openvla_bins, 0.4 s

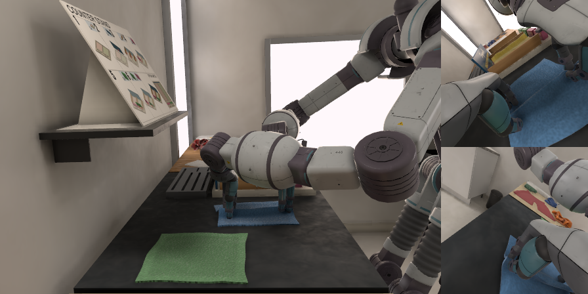R 212 194 1136, 4 98 17, -7 17 -98, 0, tips 22 41 153, 30 61 154, 6 60 153. L 31 206 1148, 3 98 19, -8 19 -98, 32, tips 21 -31 153, 30 -84 155, 6 -84 154. Base. Camera 434, -4 -98 -18

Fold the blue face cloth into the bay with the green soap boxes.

128 128 128 128 128 128 0 128 128 128 128 128 128 128 128 128 128 128 128 128 128 128 39 128 124 128 128 134 128 128 133 128 128 128 128
